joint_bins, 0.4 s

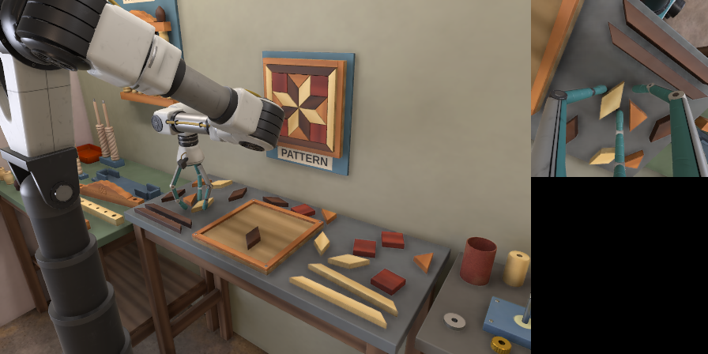R joints 56 18 -94 106 55 -86 -2, 427 61 19, 0 0 -100, -4 100 0, 58, tips 0 -35 200, 30 18 200, -31 18 200. Torso joints 496. Base. Camera -253 -787 563, 71 58 -40, 62 -78 -4

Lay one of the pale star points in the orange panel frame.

128 128 128 128 128 128 128 79 128 131 128 125 126 128 130 126 128 128 128 128 128
